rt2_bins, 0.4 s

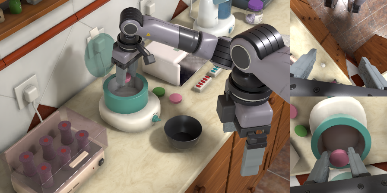R 487 -575 140, 10 -11 -99, 72 70 -1, 42. L 342 0 411, 0 0 -100, 0 100 0, 94. Camera 577 515 1003, -10 -75 -66, -99 15 -2

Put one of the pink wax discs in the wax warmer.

0 138 123 106 128 128 128 157 128 128 128 128 128 128 0
